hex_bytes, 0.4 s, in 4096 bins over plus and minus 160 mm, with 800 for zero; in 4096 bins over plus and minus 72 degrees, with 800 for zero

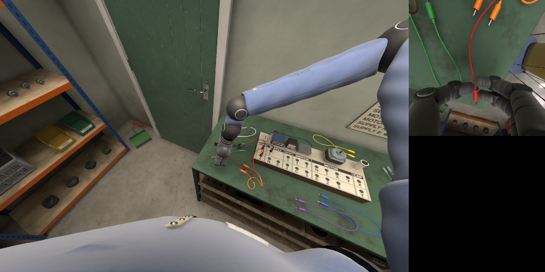R 80 683 375, -12 99 1, -14 -1 -99, 2, tips 0 -16 159, 15 5 160, -15 13 161. Base. Camera 753, 0 79 62, 100 0 0

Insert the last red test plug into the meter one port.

7D57F52B08478019F0FFF8008177FB8007F17FA800800800800800800
